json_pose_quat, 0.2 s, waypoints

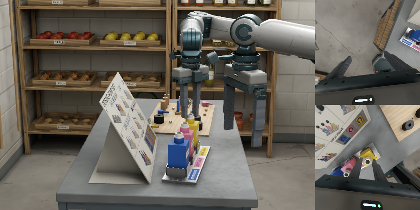R 581 -205 150, 0 0 -100, -97 -25 0, 38. L 675 311 254, 0 0 -100, 0 -100 0, 128. Base. Camera 1323 1401 679, -35 -90 -27, -93 36 0
{"right": {"position": [0.581, -0.205, 0.150], "rotation": [0.001, 0.790, -0.614, -0.002], "gripper": 0.038}, "left": {"position": [0.675, 0.311, 0.254], "rotation": [0.000, 1.000, 0.000, -0.001], "gripper": 0.128}, "base": [0.000, 0.000, 0.000]}

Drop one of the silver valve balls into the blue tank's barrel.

{"right": {"position": [0.580, -0.204, 0.152], "rotation": [0.000, 0.790, -0.614, -0.002]}, "left": {"position": [0.674, 0.311, 0.254]}}
